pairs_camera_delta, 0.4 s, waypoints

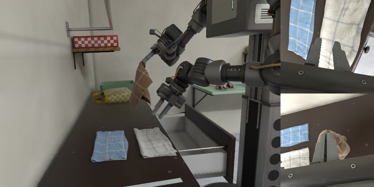R 22 -173 1039, -73 68 4, -13 -20 97, 2. L 72 85 818, -55 79 27, 84 51 21, 24. Base. Camera 1162, -4 -98 -20

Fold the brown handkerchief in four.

R: position x=+0 y=+0 z=+0 grip=+1 | L: position x=+0 y=+0 z=+0
